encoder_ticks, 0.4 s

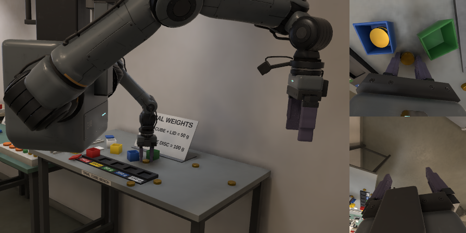R joints 133 6 -135 64 -78 54 136, 590 -152 419, 0 0 -100, 0 -100 0, 94. L joints 61 107 -110 82 -44 14 -4, 122 740 18, 0 0 -100, 96 28 0, 40. Torso joints 477. Base. Camera 363 -933 595, -6 98 -20, 100 7 5
3557,2117,510,2773,1163,2667,3595,94,2748,3263,796,2978,1552,2206,1999,40,477,0,0,2048

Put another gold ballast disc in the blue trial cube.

3557,2117,511,2773,1164,2667,3595,94,2746,3269,806,2982,1544,2206,1997,0,477,0,0,2048
